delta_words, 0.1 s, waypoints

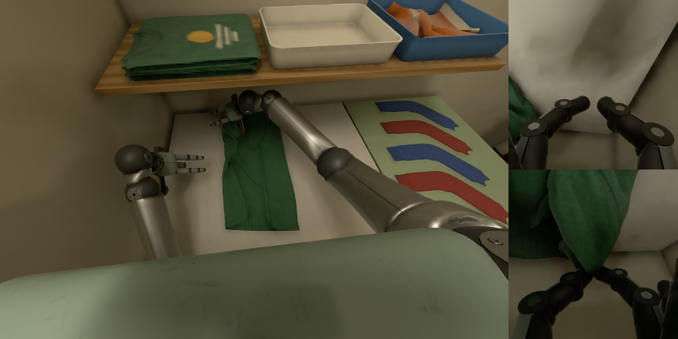R -113 564 630, -41 73 55, -87 -14 -47, 0, tips 0 -9 145, 23 89 140, 0 7 147, -23 77 145. L -292 561 348, -1 89 47, -99 4 -10, 7, tips 0 13 145, 23 -101 130, 0 -11 146, -23 -99 132. Base. Head -6 59. Camera 1412, 0 86 52, 100 0 0

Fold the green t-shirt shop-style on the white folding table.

R right 11 down 1 away 1 tipaway 1 ccw 2 tipleft 1t500534478i500500500m500454461r500500500 L right 0 tipaway 0 open 1t500500500i500498499m500500500r500497497 B499500500
